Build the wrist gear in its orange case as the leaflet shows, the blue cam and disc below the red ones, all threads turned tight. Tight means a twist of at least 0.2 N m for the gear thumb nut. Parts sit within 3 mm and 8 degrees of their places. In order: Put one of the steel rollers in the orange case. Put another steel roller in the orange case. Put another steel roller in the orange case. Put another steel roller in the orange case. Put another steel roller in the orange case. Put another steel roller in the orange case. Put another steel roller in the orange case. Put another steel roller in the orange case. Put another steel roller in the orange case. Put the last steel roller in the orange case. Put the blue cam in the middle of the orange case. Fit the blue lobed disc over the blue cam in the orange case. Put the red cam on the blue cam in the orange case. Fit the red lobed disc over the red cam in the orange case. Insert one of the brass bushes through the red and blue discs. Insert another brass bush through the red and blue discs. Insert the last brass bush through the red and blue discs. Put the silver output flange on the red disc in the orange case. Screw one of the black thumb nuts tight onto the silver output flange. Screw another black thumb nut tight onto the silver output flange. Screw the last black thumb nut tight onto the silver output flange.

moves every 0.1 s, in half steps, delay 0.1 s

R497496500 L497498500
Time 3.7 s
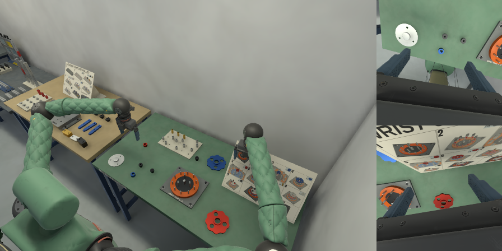C542 R569729429500600500586500449110e559698305 L408723477500600500586500450110e284687494

R496494498 L497496500
R496490498e501494514 L497490500e508498504
R497482500e501486514 L496482498e508490504
R497472500e500478517 L496474498e508480504
R496468498e501472514 L496470498e508476504
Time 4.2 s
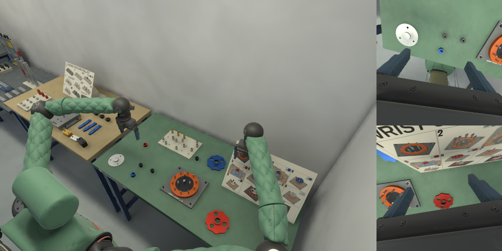C542 R569727429500600500586500449110e559696305 L408721478500600500586500449110e284686494

R496460498e501464514 L497462500e510468503
R497454500e500460517 L497456500e510464503
R497448500e500458517 L497448500e511462505
R497444500e500456517 L497446500e511460505
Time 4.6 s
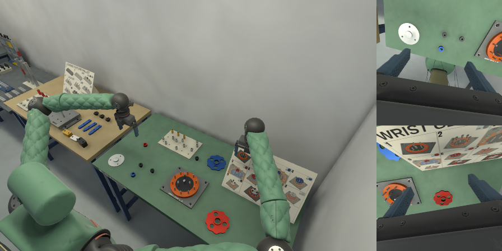C542 R569720429500600500586500449110e559689305 L408714477500600500586500449110e284678494

R497446500e500456517 L498448497e511458505
R494450499e500456517 L496452498e510460503
R496456498e499460516 L497458500e508464504
R497456500e500462517 L497458500e508466504
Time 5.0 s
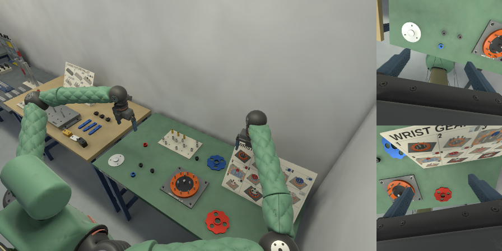C542 R568710429500600500586500449110e559679305 L408703477500600500586500449110e284669494

R497458500e500462517 L496460498e509466506
R497454500e502458516 L496456498e509462506
R496450498e499456516 L496452498e510460503
R496458498e500462517 L497458500e510466503
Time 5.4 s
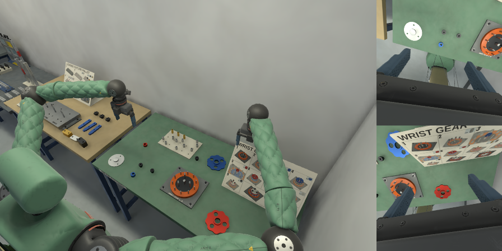C542 R569701429500600500586500449110e559671305 L408695477500600500586500449110e284660494

R496460498e500466517 L497462500e511470505
R497460500e500464517 L497462500e509468506
R496456501e500460517 L497458500e509464506
R496452501e500456517 L496454498e509460506
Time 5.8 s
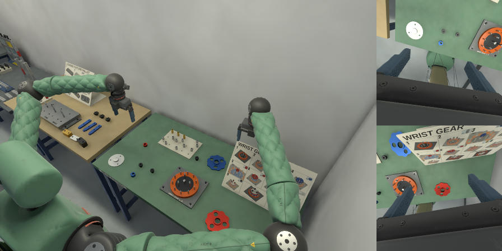C542 R569693429500600500586500449110e559663305 L408687477500600500586500449110e284652494

R496452498e500454517 L496454498e508460504
R496456498e500458517 L496456498e510462503
R496456498e500462517 L496456498e511466505
R497456500e501462519 L497458500e511466505
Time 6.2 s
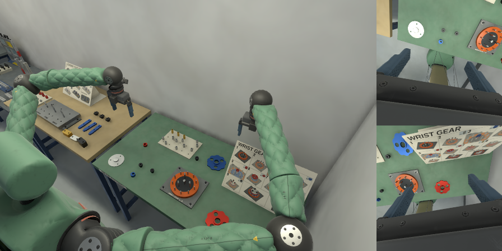C542 R569684429500600500586500449110e559653305 L408678477500600500586500449110e284643494

R497454500e500460517 L497458500e511464505
R496458498e500460517 L497458500e511466505
R496456498e500460517 L496456498e511466505
R496456498e500460517 L496458498e509464506
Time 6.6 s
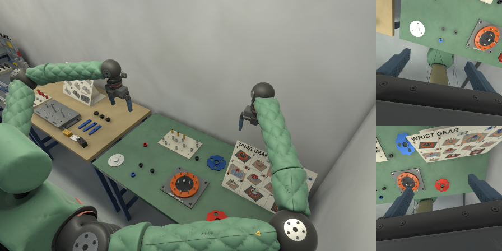C542 R569676429500600500586500449110e559645305 L408669478500600500586500449110e284635494

R494454499e501458519 L496456498e509462506
R494448499e500454520 L496450498e511458505
R497452500e500456520 L496454498e510460503
R497458500e501462519 L496460501e511466505
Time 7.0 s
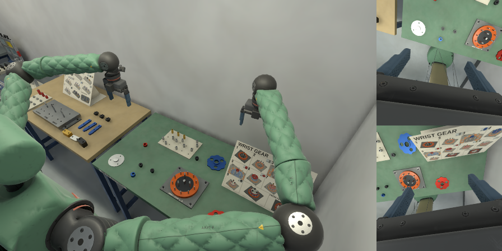C542 R568666429500600500586500449110e559636305 L408660477500600500586500449110e284626494

R496456498e501460519 L496458501e511466505
R496454498e500458517 L497454500e511462505
R496454498e500458520 L496454498e511462505
R496456498e500460520 L496458498e511464505
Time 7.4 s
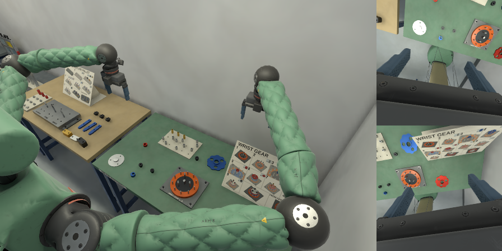C542 R569658429500600500586500449110e559627305 L408652478500600500586500449110e284617494

R496454501e500458520 L496456498e511464505
R496456501e500460520 L496458498e511466505
R494458499e500464520 L496460498e511468505
R496460498e501464519 L497462500e511468505
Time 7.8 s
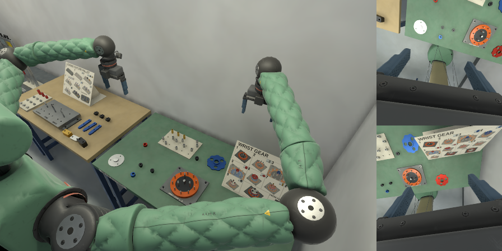C542 R569650429500600500586500449110e559619305 L408643477500600500586500449110e284609494

R496462498e501464519 L497464500e512470506
R496466498e501464519 L496468498e509470506
R496472498e501470519 L496474498e509474506
R496480498e501480519 L494480499e511484505
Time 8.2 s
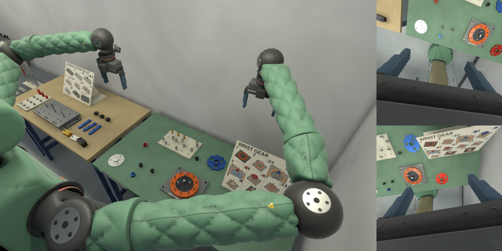C542 R569642429500600500586500449110e559611304 L408636477500600500586500449110e284601494

hold
hold
R496494501 L497496500
hold
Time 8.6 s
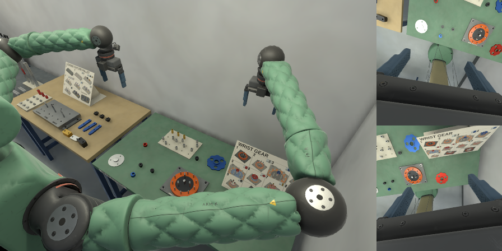C542 R569640429500600500586500449110e559609304 L408634477500600500586500449110e284599494

hold
hold
B502502496
B507507487
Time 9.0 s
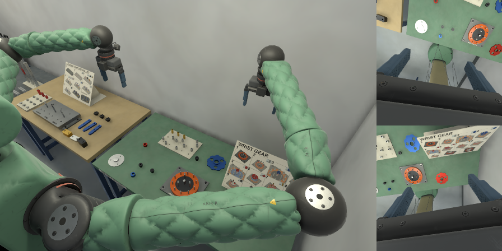C542 R569640429500600500586500449110e559609304 L408634477500600500586500449110e284599494

R497496500 B513514474
B519521462
B524525453
B528527448
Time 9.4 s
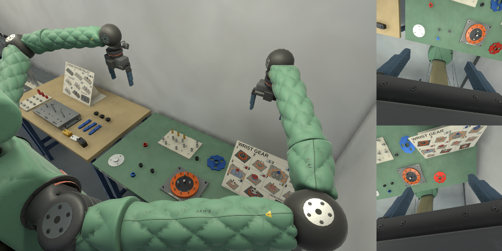C542 R575640420500600500582500442110e556609299 L419634481500600500582500442110e294599506

B528528447
B526526451
B523523456
B517517467
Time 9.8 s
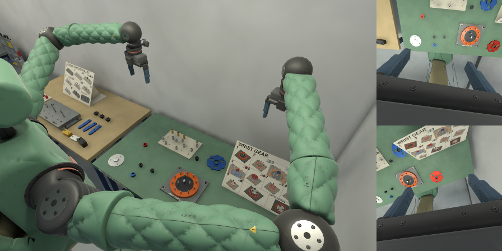C542 R583640405500600500572500431110e546609285 L438635489500600500572500431110e319599530

B510511479
hold
hold
hold
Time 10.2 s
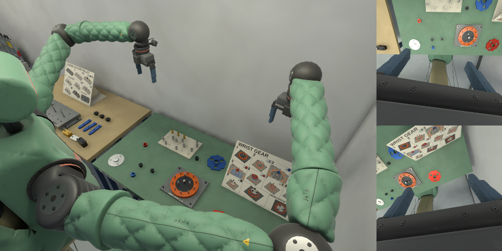C542 R585640398500600500569500427110e541609279 L445634489500600500569500427110e330598539

hold
hold
hold
hold
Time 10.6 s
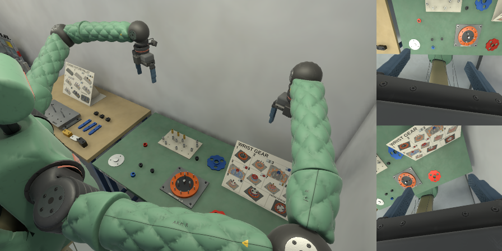C542 R586640397500600500569500427110e542609280 L445634489500600500569500427110e330599539

hold
hold
L499512502500496500460
R496496499 L507534510500492500460
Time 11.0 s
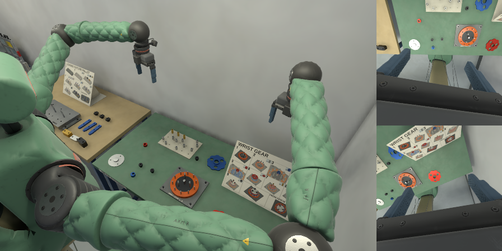C542 R585640398500600500569500427110e542609280 L445634489500600500569500428110e330598539

L519564522500488500460
L525586530501484498460e527538508
L530602533501482498460e530540508
L530600530500480500475
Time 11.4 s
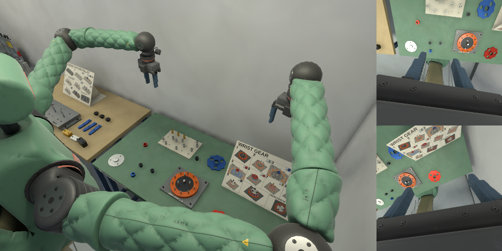C542 R586640398500600500569500427110e542609280 L450649494500600500576500435041e332604541

L528598529500480500500
L528600529501480498500
L528598529501480498500e534546506
L530602530501480498500e540546503
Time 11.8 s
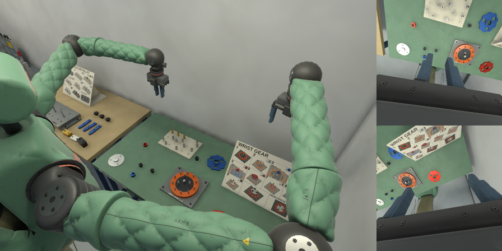C542 R586640398500600500569500427110e542609280 L457671500500600500584500446026e337613542

L531602532500480497500e542546502
L531602532500480497500
L530602533501478498500
L530600533501480498500
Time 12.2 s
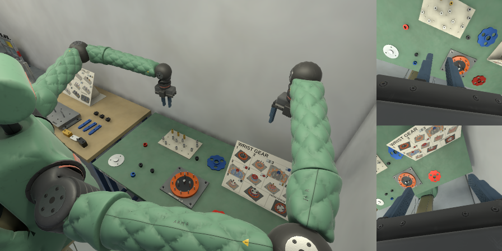C542 R586640398500600500569500427110e542609280 L464693507500600500591500459026e342622543

L531602532500480500500
L531602532500480500500e551552496
Re507500520 L531602532501480498500e550550493
L532602530501480498500
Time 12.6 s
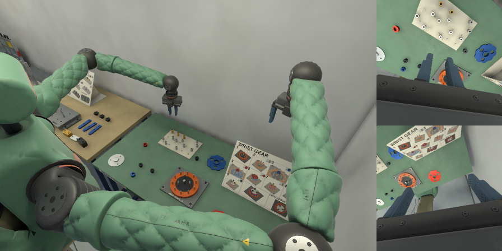C542 R586640398500600500569500427110e541609280 L471715514499600500596501473026e349632543

L531602532501480498500
L531600532501480498500
L530600530501480498500
L529604528500480497500
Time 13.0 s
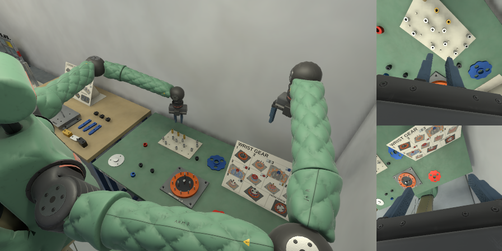C542 R586640398500600500569500427110e542609280 L478737520499600500599501488026e357643541

L525598527500480497500e553558480
L521592521501484498500
L510568513501490498500
L500544503
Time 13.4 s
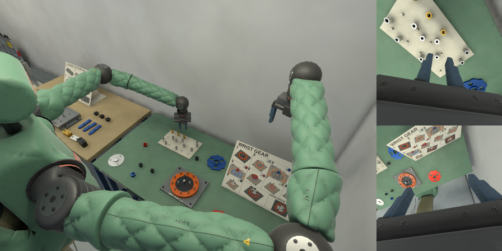C542 R586640398500600500569500427110e542609280 L484758525499600500600501500026e365654538

L499514502
hold
hold
hold
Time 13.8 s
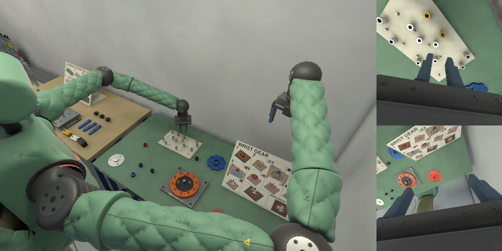C542 R585640398500600500569500427110e541609280 L484761525500600500600500501026e367657537

L497498500
hold
hold
L494496501
hold
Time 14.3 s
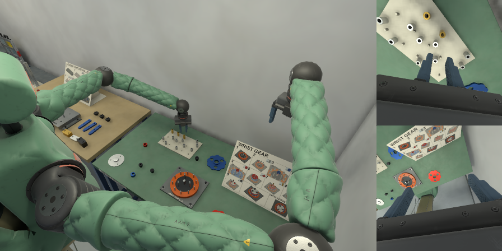C542 R586640398500600500569500427110e542609280 L484762525500600500600500501026e367657537

hold
hold
hold
L487504500
L479514501
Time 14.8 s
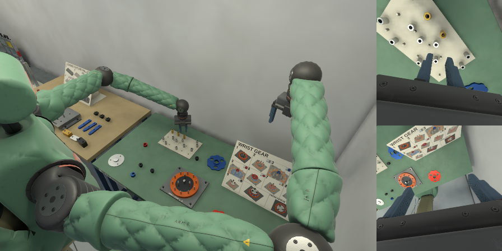C542 R586640398500600500569500427110e542609280 L484761526500600500600500501026e366657537

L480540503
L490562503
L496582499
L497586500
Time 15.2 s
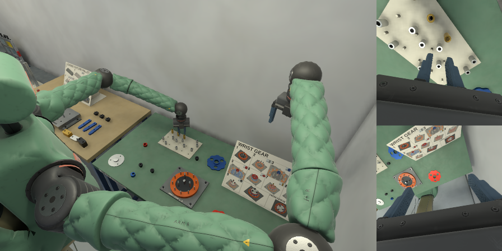C542 R585640398500600500569500427110e542609280 L481769526500600500600500501026e365661537

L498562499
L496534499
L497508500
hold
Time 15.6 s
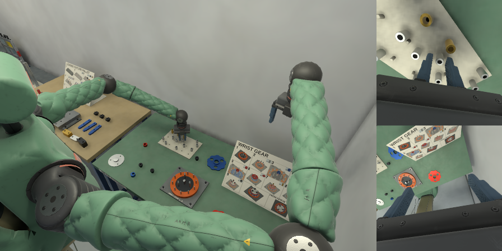C542 R586640398500600500569500427110e542609280 L481783526500600500600500501026e368669534

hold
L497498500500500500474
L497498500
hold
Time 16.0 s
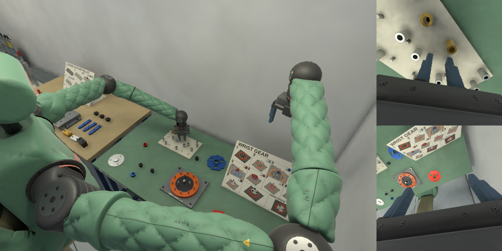C542 R585640398500600500569500427110e542609280 L481783526500600500600500501026e368669534

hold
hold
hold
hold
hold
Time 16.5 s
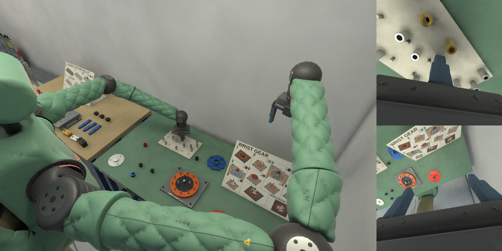C542 R586640398500600500569500427110e542609280 L481783526500600500600500501000e368669534

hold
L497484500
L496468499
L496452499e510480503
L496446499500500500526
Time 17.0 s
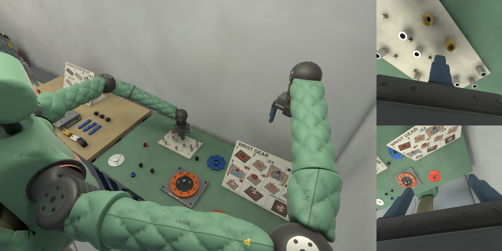C542 R586640398500600500569500427110e542609280 L481780526500600500600500501000e367667535

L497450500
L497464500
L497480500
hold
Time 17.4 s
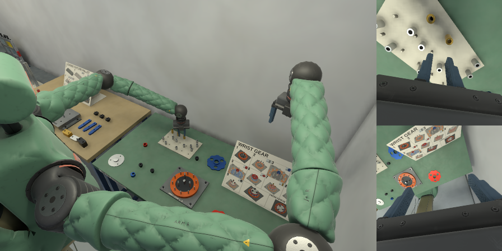C542 R585640398500600500569500427110e542609280 L481771526500600500600500501026e366662537

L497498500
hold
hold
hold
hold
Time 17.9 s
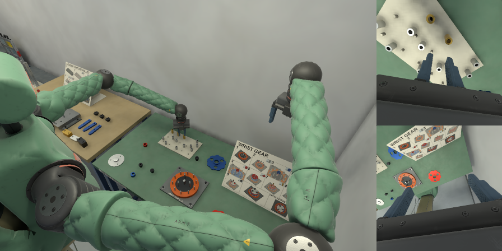C542 R586640398500600500569500427110e542609280 L481771526500600500600500501026e366662537

L509492489
L521488476
L539482459
L549482449
L554490443
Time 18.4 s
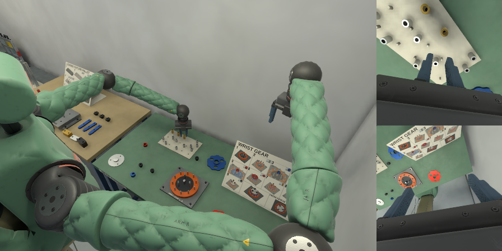C542 R585640398500600500569500427110e542609280 L486769521500600500600500501026e370662535

L549504447
L530518468
L510524487
L497516500501500498500
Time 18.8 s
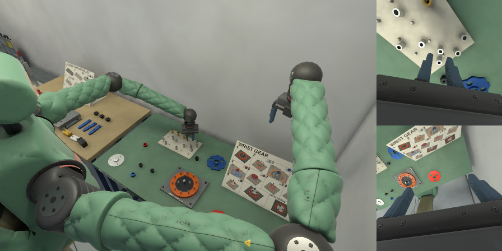C542 R586640398500600500569500427110e542609280 L496770511500600500600500501026e380664531

hold
hold
hold
hold
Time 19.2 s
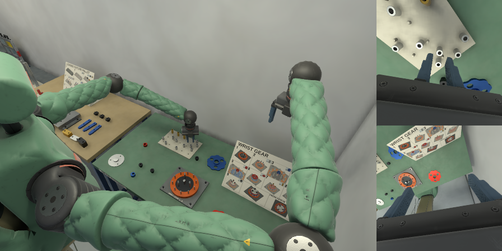C542 R585640398500600500569500427110e542609280 L496772511500600500600500501026e381665531

L498498499
L498498499
hold
hold
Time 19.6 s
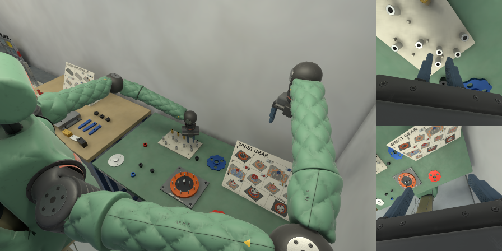C542 R586640398500600500569500427110e542609280 L496773511500600500600500501026e381665531

L496532499
L497562498
L497558498
L500530500
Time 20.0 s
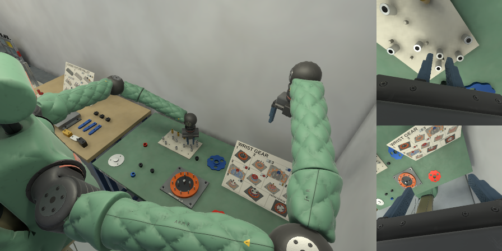C542 R585640398500600500569500427110e542609280 L496779511500600500600500501026e382669529

L497512500
hold
hold
L497496500500500500474
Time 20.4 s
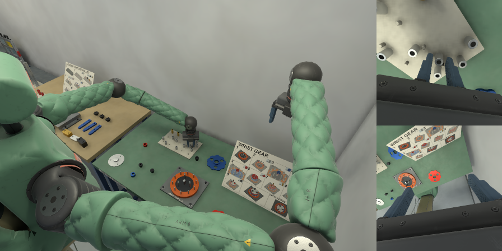C542 R586640398500600500569500427110e542609280 L496784511500600500600500501026e383672528

L497496500
hold
hold
hold
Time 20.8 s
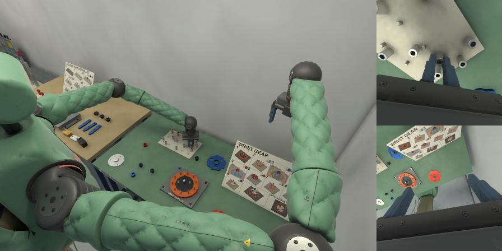C542 R586640398500600500569500427110e542609280 L496784511500600500600500501015e383672528

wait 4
L494496501
Le516502492
hold
hold
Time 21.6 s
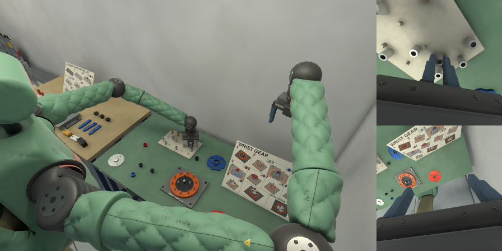C542 R586640398500600500569500427110e542609280 L496784511500600500600500501015e383671528

hold
L497480500
L495460496
L496438479
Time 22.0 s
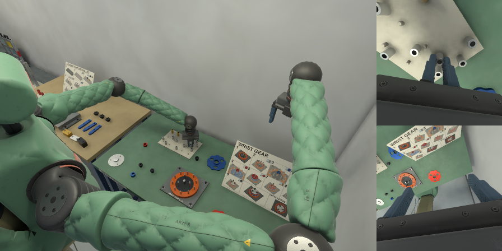C542 R586640398500600500569500427110e542609280 L496781511500600500600500501015e383670528

L494432455
L494442425
L493464404
L493478394
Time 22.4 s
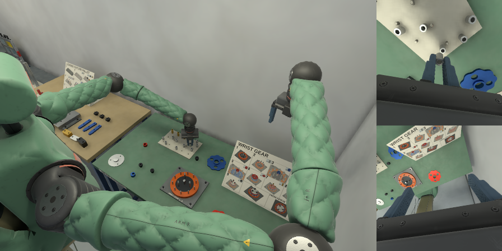C542 R585640398500600500569500427110e541609280 L495770500500600501600500501015e382664531

L493484391
L491484390
L492484393
L491484390e548508474
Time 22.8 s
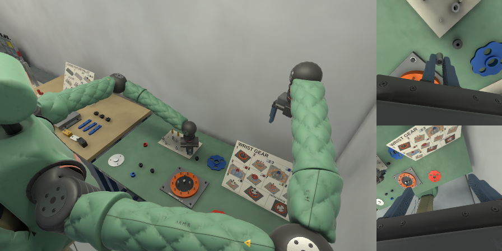C542 R586640398500600500569500427110e542609280 L494766477500600501600500501015e387664528

L490484391e549508472
L493482391e552510469
L493484394e550516468
L494484390e552516465
